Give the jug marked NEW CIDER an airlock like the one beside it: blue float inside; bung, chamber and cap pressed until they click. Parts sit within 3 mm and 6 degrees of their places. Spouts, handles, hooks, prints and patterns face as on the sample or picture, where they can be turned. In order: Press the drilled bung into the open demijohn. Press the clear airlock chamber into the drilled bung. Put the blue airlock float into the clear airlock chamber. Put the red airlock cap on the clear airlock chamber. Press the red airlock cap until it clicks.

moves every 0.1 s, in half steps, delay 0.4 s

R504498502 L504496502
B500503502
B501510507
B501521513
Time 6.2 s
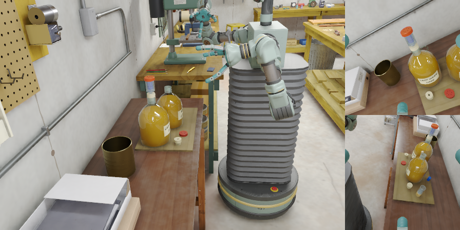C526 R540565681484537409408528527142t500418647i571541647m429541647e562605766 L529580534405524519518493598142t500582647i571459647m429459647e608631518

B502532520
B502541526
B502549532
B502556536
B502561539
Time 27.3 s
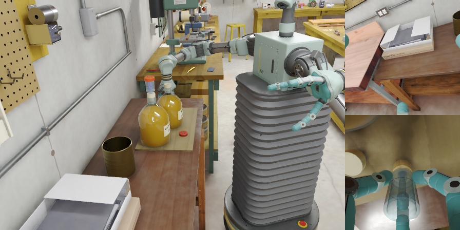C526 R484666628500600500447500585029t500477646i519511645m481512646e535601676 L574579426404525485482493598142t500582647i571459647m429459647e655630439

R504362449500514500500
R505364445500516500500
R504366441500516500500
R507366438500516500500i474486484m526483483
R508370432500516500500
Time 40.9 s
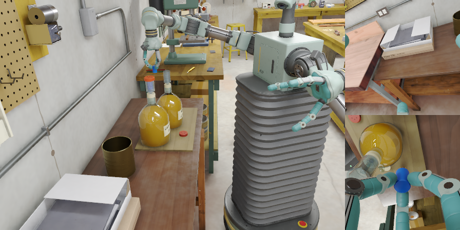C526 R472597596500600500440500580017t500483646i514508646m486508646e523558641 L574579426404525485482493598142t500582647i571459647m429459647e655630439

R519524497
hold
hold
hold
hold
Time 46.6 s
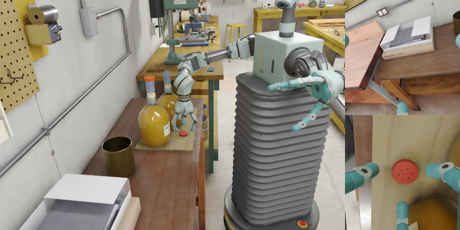C526 R504670558496600501412496547069t500457646i537521646m463521646e518608627 L574579426404525485482493598142t500582647i571459647m429459647e655630439

R501506502
R500518503e505522496
R501532502
R501538502t500504500i497498500m504498500
R501530502t500505500i496498500
R501520502i496498500m504498500
Rt500505500i496498500m504498500
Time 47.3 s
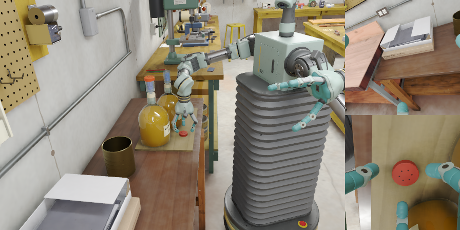C526 R504671558496600501412496547069t500457646i537521646m463521646e519609627 L574579426404525485482493598142t500582647i571459647m429459647e655630439

Rt500505500i496498500m504498500
Ri496498500m504498500
Rt500505500i496498500m504498500
Rt500505500i496497500m504498500
Ri496497500m504498500
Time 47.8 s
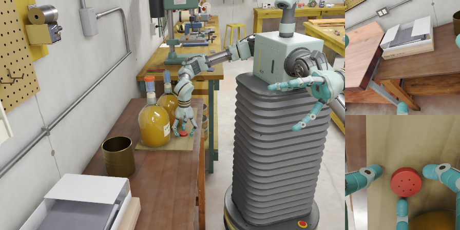C526 R504677558496600501412496547060t500462646i533519646m467519647e520613626 L574579426404525485482493598142t500582647i571459647m429459647e655630439

Rt500504500i496498500m504497500
Rt500504500i496498500m504497500
Rt500504500i496498500m504497500
Rt500504500i501500500m500501500
Rt500504500i501501500
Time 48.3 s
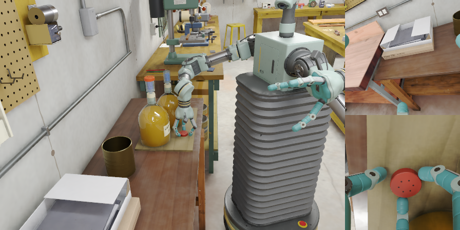C526 R504677558497600501412496547047t500469646i527516646m472516647e520613626 L574579426404525485482493598142t500582647i571459647m429459647e655630439

Rt500504500
R501492504t500505500
R501478504t500505500
R504452507t500502499i496497498m504497498
R508418512t500506497i488493496m512492496
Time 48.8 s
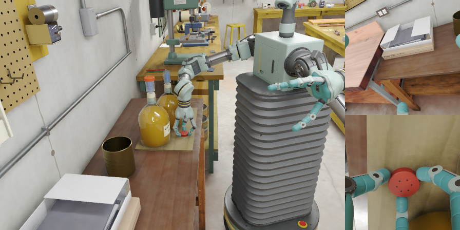C526 R504677558497600501412496547042t500473646i527515647m474515647e520613626 L574579426404525485482493598142t500582647i571459647m429459647e655630439

R511390519t500511494i482489492m518489492
R511374525500498500500t500513494i482490492m518490492
R508368527499496498500e490418525
R503364531499494498500i483491493e493416522
R499364533500492500500e497414524 Le500498500
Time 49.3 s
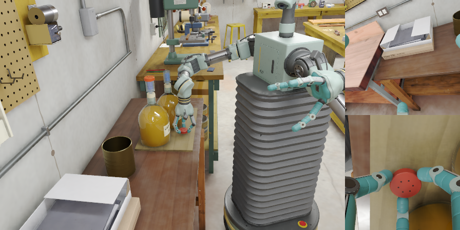C526 R504671559496600501412496547039t500476646i526515646m475515646e519609628 L574579426404525485482493598142t500582647i571459647m429459647e655630439

R496364532500490500500e500408521
R493366535500488500500e504404523
R489366536500488500500e508404522
R482368540500488500500e513406524
R476370542502488499500e516408518
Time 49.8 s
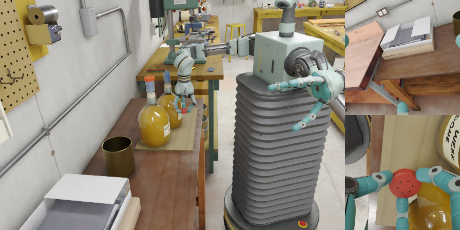C526 R505645564496600500411496545037t500477646i525514646m475514646e517592633 L574579426404525485482493598142t500582647i571459647m429459647e655630439

R470374547502488499500
R462378551500488500500
R455388558500488500500
R444402567500490500500
R440430571500492500500
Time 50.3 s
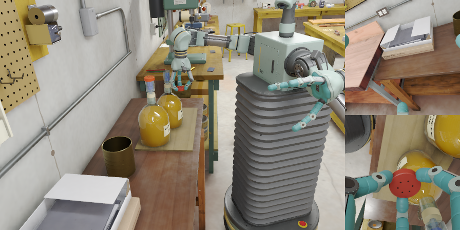C526 R502618571496600500407496537037t500477646i525514646m475514646e519573639 L574579426404525485482493598142t500582647i571459647m429459647e655630439

R443466568500494500500
R455500555
R472520535
R487522519501498502500
hold
